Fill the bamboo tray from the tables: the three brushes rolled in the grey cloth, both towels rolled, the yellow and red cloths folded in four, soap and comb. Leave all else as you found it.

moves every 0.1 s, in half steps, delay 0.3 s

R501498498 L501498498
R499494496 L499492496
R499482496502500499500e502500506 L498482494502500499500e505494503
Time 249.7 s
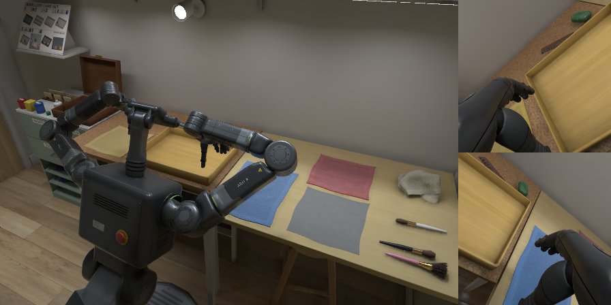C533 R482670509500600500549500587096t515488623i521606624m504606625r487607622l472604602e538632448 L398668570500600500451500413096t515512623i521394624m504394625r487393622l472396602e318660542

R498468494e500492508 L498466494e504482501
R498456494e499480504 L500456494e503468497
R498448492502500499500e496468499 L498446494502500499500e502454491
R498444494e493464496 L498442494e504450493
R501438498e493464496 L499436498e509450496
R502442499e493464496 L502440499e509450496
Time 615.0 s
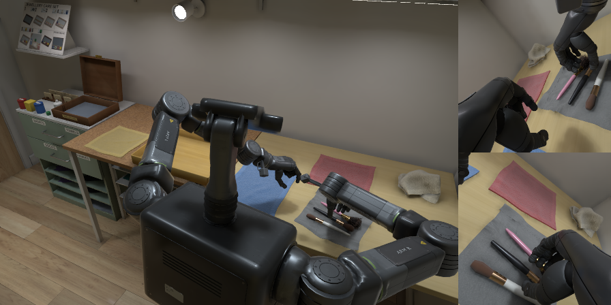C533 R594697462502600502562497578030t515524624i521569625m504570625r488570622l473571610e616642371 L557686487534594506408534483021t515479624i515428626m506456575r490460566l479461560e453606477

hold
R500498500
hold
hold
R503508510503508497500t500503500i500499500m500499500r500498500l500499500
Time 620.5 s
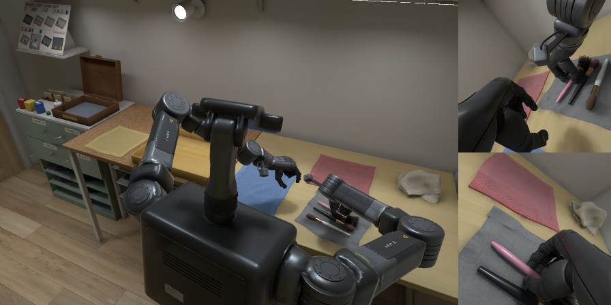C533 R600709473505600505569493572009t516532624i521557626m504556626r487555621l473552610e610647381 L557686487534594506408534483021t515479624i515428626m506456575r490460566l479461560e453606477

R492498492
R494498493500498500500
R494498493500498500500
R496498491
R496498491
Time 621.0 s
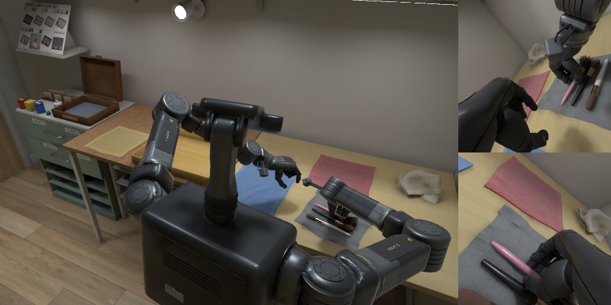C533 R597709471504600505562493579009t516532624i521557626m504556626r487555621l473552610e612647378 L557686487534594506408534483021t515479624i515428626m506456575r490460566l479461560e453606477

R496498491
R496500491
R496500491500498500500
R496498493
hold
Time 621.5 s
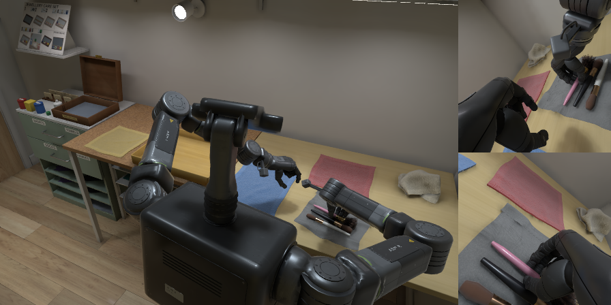C533 R596709470504600505561493579009t516532624i521557626m504556626r487555621l473552610e613647377 L557686487534594506408534483021t515479624i515428626m506456575r490460566l479461560e453606477

R497498497
hold
R498498499
hold
hold
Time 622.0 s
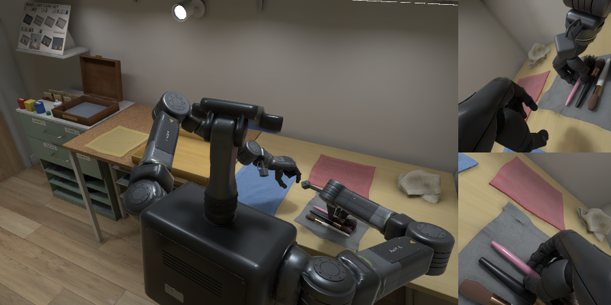C533 R596709469504600505560493580009t516532624i521557626m504556626r487555621l473552610e613648376 L557686487534594506408534483021t515479624i515428626m506456575r490460566l479461560e453606477

hold
R499496498
hold
hold
hold
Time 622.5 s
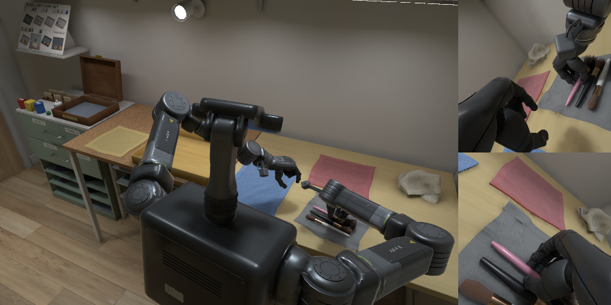C533 R596709469504600505560494580009t516532624i521557626m504556626r487555621l473552610e613648376 L557686487534594506408534483021t515479624i515428626m506456575r490460566l479461560e453606477

Rt500510497i500494498r500501500l500501500
Rt500505498i500499499m500502499r500504500l500505500
Rt500499500i500505500m500507500r500508500l498512500
Rt500497500i500507500m500508500r500508500l499514500
Ri500506500m500507500l500509500
Rm500503500l501505499
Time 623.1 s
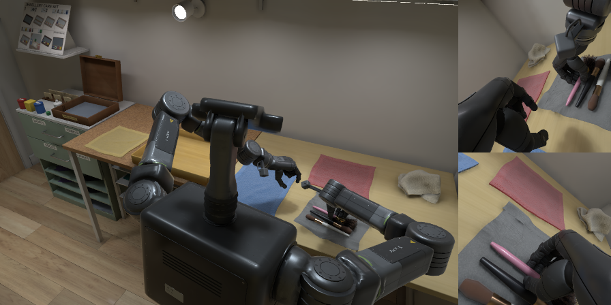C533 R596709469504600505560493580011t515532624i521559625m504558625r487559621l472556610e613648376 L557686487534594506408534483021t515479624i515428626m506456575r490460566l479461560e453606477

Ri500501500
Rl500501500
hold
hold
hold
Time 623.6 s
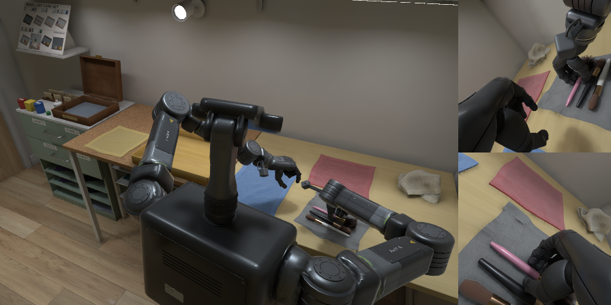C533 R596709469504600505560493580020t515529624i521565625m504564625r487564621l473566609e613648376 L557686487534594506408534483021t515479624i515428626m506456575r490460566l479461560e453606477

R498486501t500495500i500505500m500505500r500506500l500505500
R498474501
R500466500i500504500e503480503
R502468499e504478501
R502468499
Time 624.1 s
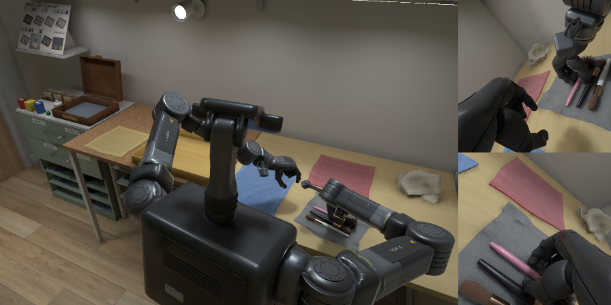C533 R596707469504600505560493580027t515526624i521568625m504568625r487569621l472570609e613647376 L557686487534594506408534483021t515479624i515428626m506456575r490460566l479461560e453606477

R501468498
R507472480498496501500
R515476461495492503500
R519478447493490504500
R519478447493488504500
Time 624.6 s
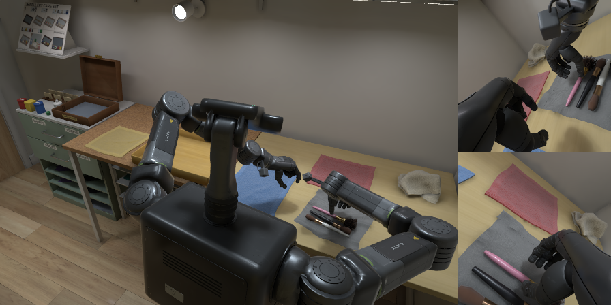C533 R596700468504600505560494580030t515524624i521569625m504569625r487570621l473572609e615642375 L557686487534594506408534483021t515479624i515428626m506456575r490460566l479461560e453606477

R517480446491488504500
R518480448491488506500
R519478447491490506500
R519478447493490504500e514480451
R519478447493488504500
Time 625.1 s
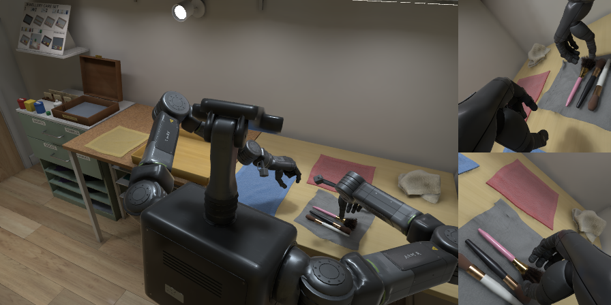C533 R601695455500600498552502586030t515524624i521569625m504569625r487570621l473572609e620639362 L557686487534594506408534483021t515479624i515428626m506456575r490460566l479461560e453606477

R517480452493488504500
R510486468495494503500
hold
R499498496498500501500
hold
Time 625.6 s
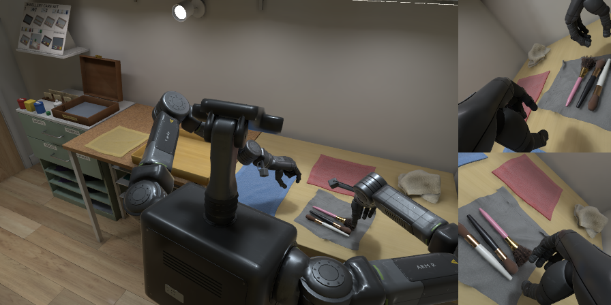C533 R605691444497600493544508589030t515524624i521569625m504569625r487570621l473572609e622636351 L557686487534594506408534483021t515479624i515428626m506456575r490460566l479461560e453606477

hold
R492500508502502499500t500495500i500505500m500505500r500505500l500506500 L493498496499496502500
R486502516504506499500t500489500i500511500m500511500r500511500l500511500 L486498495497490505500
R483506521503508497500t500484500i500516500m500516500r500515500l500516500 L484496494498486507500
R485506520503508497500t500482500i500518500m500518500r500517500l500516498 L484496496498486507500
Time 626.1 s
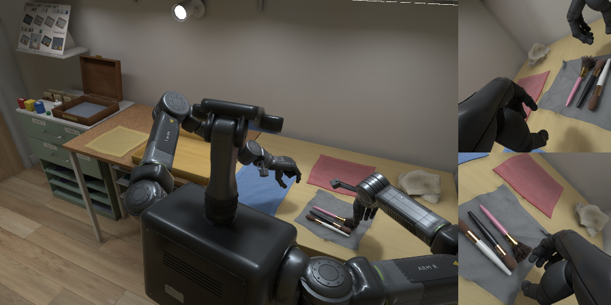C533 R605691443496600492544509589030t515524624i521569625m504569625r487570621l472572609e623635350 L557686487534594506408534483021t515479624i515428626m506456575r490460566l479461560e453606477

R483506521503506497500t500482500i500517500m500517500r500516500l500514496 L486496493498486507500
R483506521503506497500r500512500l500509497 L484498494498486507500
R483506521503508497500 L484498494498486507500e510480489
R485506520504508499500 L484496496498486507500
R485504520504508499500 L484498494498486507500
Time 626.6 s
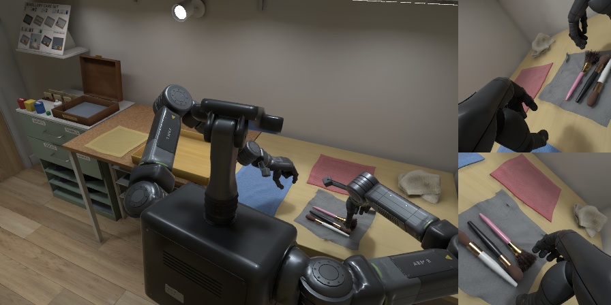C533 R601693449498600495550505587080t515499625i521595626m504594626r487595622l473593608e621637357 L553686486527596507409528470021t515479624i515428626m506456575r490460566l479461560e457598474

R485504520503508497500 L484498494498486507500
R483504521503506497500 L484498494498486507500e508482490
R483506521503506497500 L484498496498486507500
R485506520503508497500 L486498493497486505500
R485506520504508499500e489502530 L484498494497486505500e508488492
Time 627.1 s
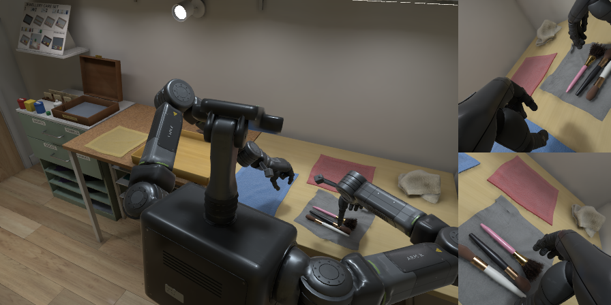C533 R598695455499600498555502583084t515497624i521596626m504596626r487597621l472597606e619639364 L549686485520598508412522459021t515479624i515428626m506456575r490460566l479461560e458593471

R483504521504508499500 L484496496498486507500e504490493
R483504521503506497500 L484496496498486507500
R483506521503506497500 L486498493498486507500
R486506518503506497500 L486498493498486507500e508490492
R488510511 L488498493498488507500e505492495
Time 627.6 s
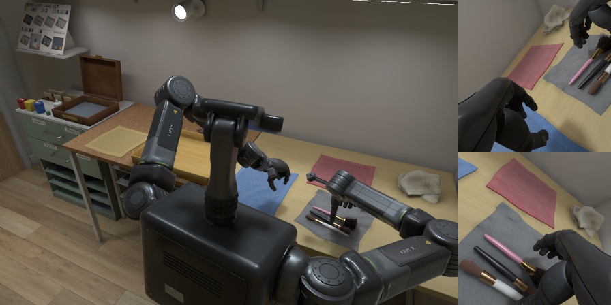C533 R595697460500600501560499580084t515497624i521596626m504596626r487597621l472597606e617639369 L546686484515599508416517449021t515479624i515428626m506456575r490460566l479461560e459590469

R493514506502502499500 L487500491497488505500e502498499
R494516502 L489502490497490505500e504498499
R494518500 L489504488495488505500e504502501
R494518500 L491504490495490505500e504502501
R496516501 L491502490495488503500e502502501
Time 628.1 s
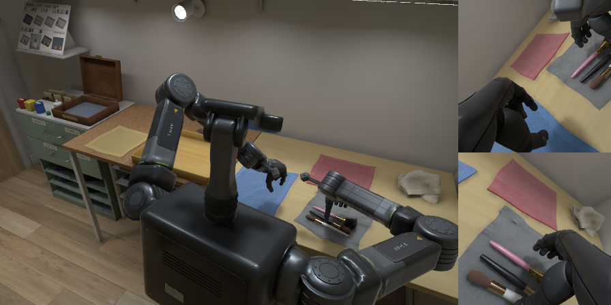C533 R592700463502600502563497578084t515497624i521596626m504596626r487597621l472597606e615641374 L543686482509599507421512439021t515479624i515428626m506456575r490460566l479461560e460588467

R496516501 L489502490495490505500e502504501
R496516501 L489502490495488505500e501504502
R496516501 L489500490495490505500e501504502
R496516499 L491502490495490505500e499506504
R494516500 L489502490497490505500e500508506
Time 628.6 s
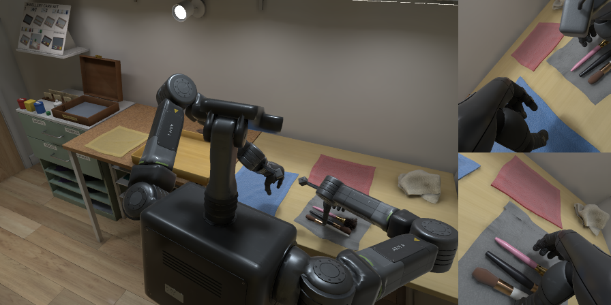C533 R591704464502600503563497578084t515497624i521596626m504596626r487597621l472597606e614644375 L540687480504600504427505432021t515479624i515428626m506456575r490460566l479461560e461588468

R494516500 L489504490497490505500e500510506
R496510501 L494500493497492503500
L497500497
hold
hold
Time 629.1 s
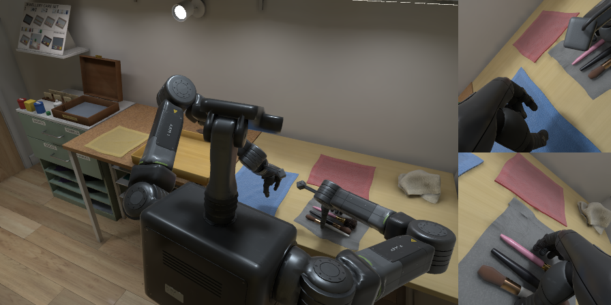C533 R590709464502600503563497578084t515497624i521596626m504596626r487597621l472597606e614646376 L538688478500600501433500426021t515479624i515428626m506456575r490460566l479461560e460590469

hold
R500496500t500506500i500496500m500495500r500494500l500499501
R503496503t500511500i500490500m500489500r500488500l500494503
R503498505t500512500i500489500m500488500r500488500l500492503
R503498505t500511500i500490500m500488500r500488500l500489503
R503498503t500504500i500496500m500495500r500495500
